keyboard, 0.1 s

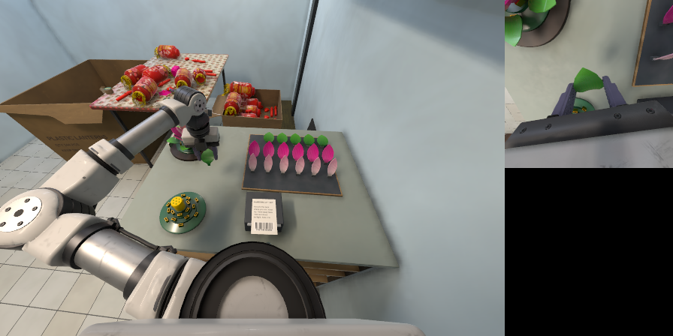R -167 455 437, 0 100 4, 100 0 8, 50. Base. Head 0 50. Camera 568, 0 77 64, 100 0 0

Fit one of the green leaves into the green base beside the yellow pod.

> a18 f3 s19 q1 x6
